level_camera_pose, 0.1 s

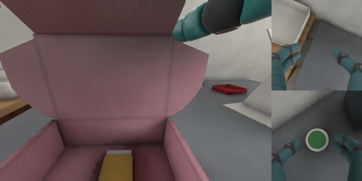R 95 165 632, 22 84 50, 88 5 -47, 77, tips 0 -48 145, 12 47 147, -12 46 147. L -394 -148 388, -8 85 52, 92 -13 36, 72, tips 0 45 145, 12 -43 147, -12 -44 147. Base. Camera 202, 0 36 93, 100 0 0
R524541408522584550588505453077t500500500i500500500m500500500 L402463347492585552592487536072t500500500i500500500m500500500 B500500500

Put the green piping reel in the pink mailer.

R524544409522583551588505453070t500504500i500496500m500496500
